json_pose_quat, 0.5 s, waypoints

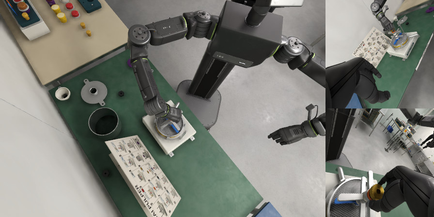R 479 -202 983, 1 -1 -100, -33 94 -1, 24, tips 13 14 105, 13 64 106, 5 37 62, -8 34 55, -18 33 50. L 463 239 1102, 0 0 -100, -50 87 0, 22, tips 12 -15 104, 12 -63 105, 5 -36 62, -8 -34 55, -18 -33 50. Base. Camera 789 -224 1844, -36 -4 -93, -29 95 7
{"right": {"position": [0.479, -0.202, 0.983], "rotation": [0.005, -0.168, 0.986, -0.005], "gripper": 0.024, "thumb": [0.013, 0.014, 0.105], "index": [0.013, 0.064, 0.106], "middle": [0.005, 0.037, 0.062], "ring": [-0.008, 0.034, 0.055], "little": [-0.018, 0.033, 0.050]}, "left": {"position": [0.463, 0.239, 1.102], "rotation": [0.002, -0.259, 0.966, -0.001], "gripper": 0.022, "thumb": [0.012, -0.015, 0.104], "index": [0.012, -0.063, 0.105], "middle": [0.005, -0.036, 0.062], "ring": [-0.008, -0.034, 0.055], "little": [-0.018, -0.033, 0.050]}, "base": [0.000, 0.000, 0.000]}

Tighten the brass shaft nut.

{"right": {"position": [0.478, -0.200, 0.983], "rotation": [0.000, -0.248, 0.969, -0.003], "thumb": [0.012, 0.014, 0.105], "middle": [0.005, 0.037, 0.061], "ring": [-0.008, 0.034, 0.056]}}
